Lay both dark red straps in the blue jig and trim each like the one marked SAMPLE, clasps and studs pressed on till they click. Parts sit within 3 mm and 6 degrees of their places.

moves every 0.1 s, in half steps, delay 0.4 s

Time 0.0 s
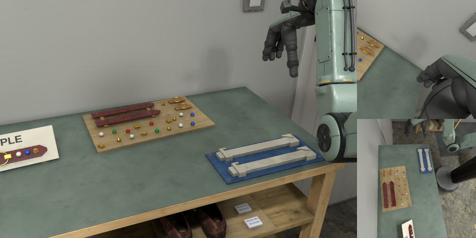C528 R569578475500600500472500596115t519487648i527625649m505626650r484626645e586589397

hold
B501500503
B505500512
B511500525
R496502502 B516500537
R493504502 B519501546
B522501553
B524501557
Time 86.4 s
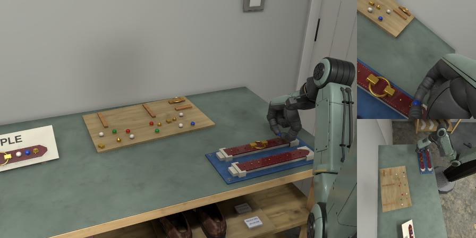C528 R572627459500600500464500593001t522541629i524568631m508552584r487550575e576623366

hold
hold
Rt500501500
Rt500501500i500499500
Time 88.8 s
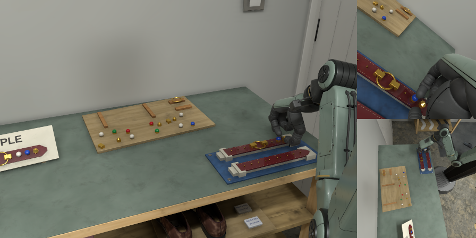C528 R573627454500600500464500593008t522537629i524576630m508552589r487548580e576624362

R501524498i499501503
hold
R499514497i499502506
R500500496i499503506
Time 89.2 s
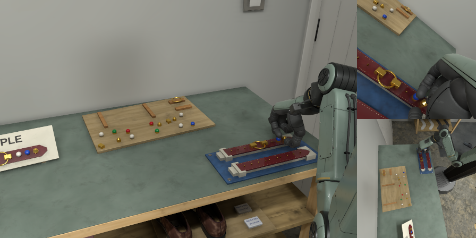C528 R573629454500600501464499593008t522537629i524575628m508552589r487548580e576624361

R499488497i499503506
R500478500i499503504
R500476500i499501501
Ri500499498
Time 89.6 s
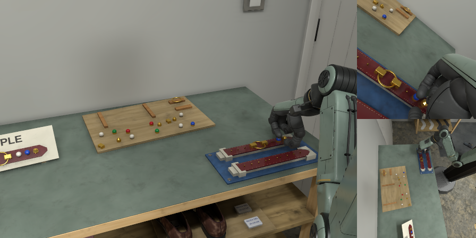C528 R573629455499600502464498593007t522537629i524574628m508552589r487548580e576624360

Ri501498497
hold
hold
R482490504
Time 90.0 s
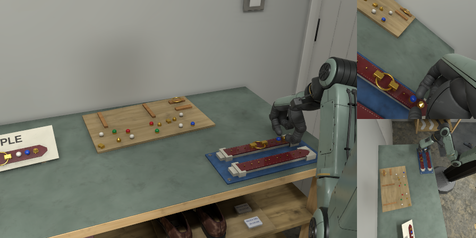C528 R574625454500600500464500593009t522537629i523577634m508552589r487548580e576623363

R461482504
R440484505
R422488509
R408488513
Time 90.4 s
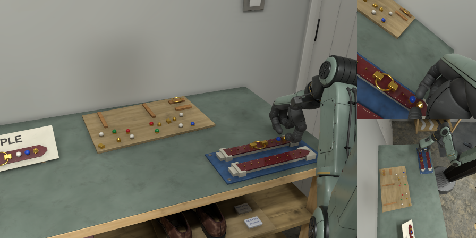C528 R573624454500600500464500593008t522537629i524575631m508552589r487548580e576623364

R399490512
R395494512
R395496512
R393496511
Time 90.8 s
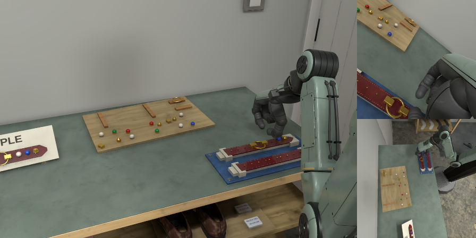C528 R558621456500600500464500593008t522537629i524575631m508552589r487548580e573622367

R395498512
R395498512
R395498512
R395500512
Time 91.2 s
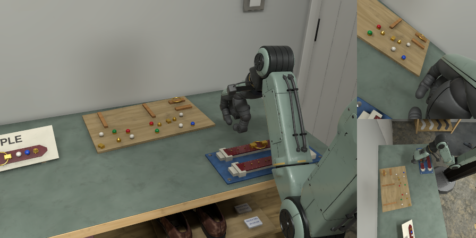C528 R535620459501600500464501593008t522537629i524575631m508552589r487548580e565621371

R395502512
R395502512
R395502512
R395504512
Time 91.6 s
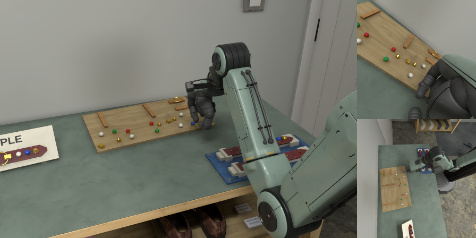C528 R512619461501600499464501593008t522537629i524575631m508552589r487548580e555618375

R395506512
R395508512
R396510513
R399510512
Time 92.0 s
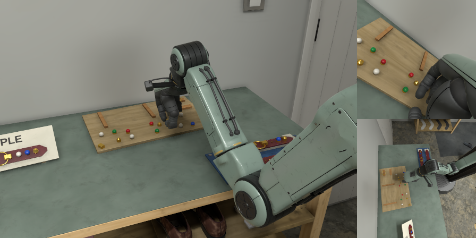C528 R488620464501600499464501593008t522537629i524575631m508552589r487548580e543613380

R402512512
R414516511
R430520511
R450522507
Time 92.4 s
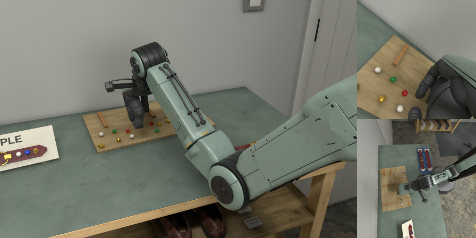C528 R465622467501600499464501593008t522537629i524575631m508552589r487548580e531606383

R470522504
R486514504
hold
hold
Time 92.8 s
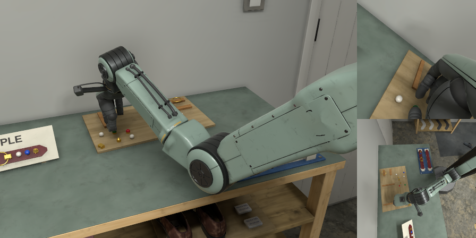C528 R447626469501600499464501593008t522537629i524575631m508552589r487548580e520598386

hold
hold
hold
R493508496
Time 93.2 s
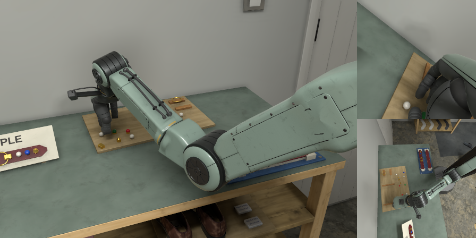C528 R444628469500600500464500593008t522537629i524575631m508552589r487548580e518597386

R487516495
R489520496
R494520499
R500518500
R500512500
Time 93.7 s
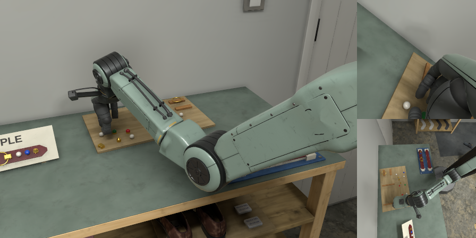C528 R444628469500600500464500593008t522537629i524575631m508552589r487548580e518597386

hold
hold
Rt500501500i500498500
Rt500504500i500495500
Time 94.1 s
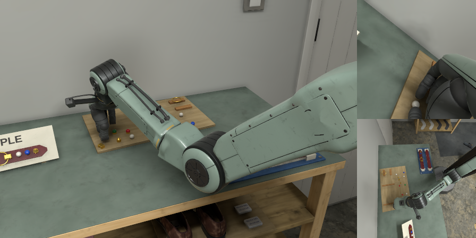C528 R442633468500600500464500593008t522537629i524575631m508552589r487548580e518597385

hold
Ri501495500
Rt500503499i501495500
hold
Rt500499499i500500499
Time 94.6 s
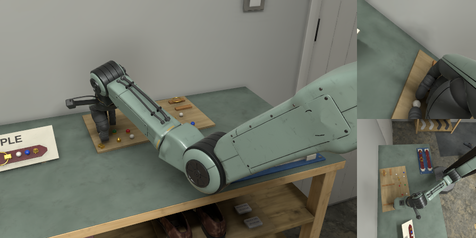C528 R442634468500600500464500593006t522538629i524573630m508552589r487548580e518597385

Rt500500499i500500499m500500498r500500497
Rt500502499i500498499m500500497
Rm500500496r500500496
Rm500500497r500501497
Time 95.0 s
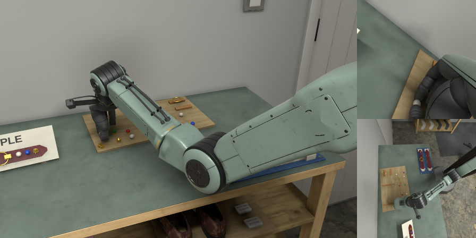C528 R442634468500600500464500593001t522541629i525569631m508552589r487548580e518597385

Rm500500497
R500498500t501502500
R500496500r500500499
R500496500
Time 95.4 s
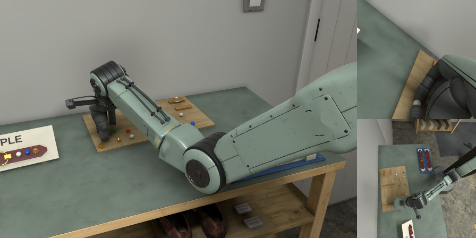C528 R442634468500600500464500593001t522541628i525568630m508552586r487548577e518597385

R500496500
hold
hold
hold
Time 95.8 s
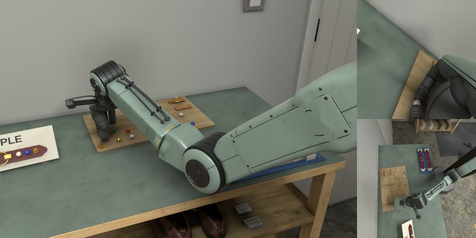C528 R442634468500600500464500593001t522541629i525568630m508552583r487549575e518597385

R505486498
R514470499t500501499
R538468498
R562474496m500500501r500500501
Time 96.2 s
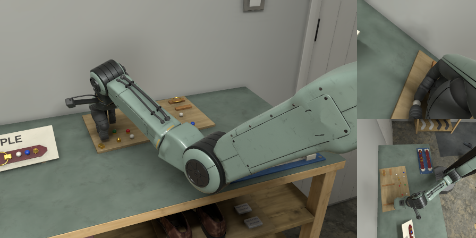C528 R442633468500600500464500593001t522541629i525568630m508552583r487549574e518597385

R584478494
R597482490i500499500
R604488490
R608490491
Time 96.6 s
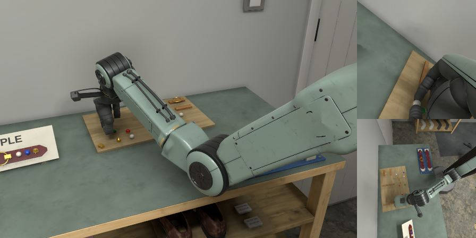C528 R447628468500600500464500593001t522540629i525568630m508552583r487549574e520599385

R608492491
R608494491
R611496491
R611496491
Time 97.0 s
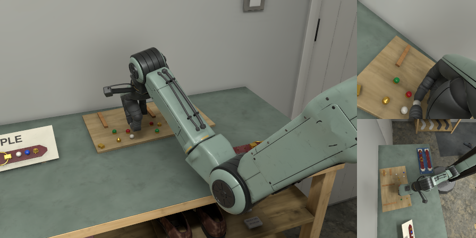C528 R469624466499600501464499593001t522540628i524568631m508552584r487549575e531607382

R609498490
R608500491
R608500491
R611500491
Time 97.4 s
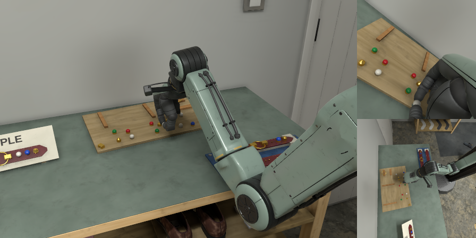C528 R493622464499600501464499593001t522540628i524568631m508552584r487549575e544614378

R609502490
R608504491
R608504491
R608506491
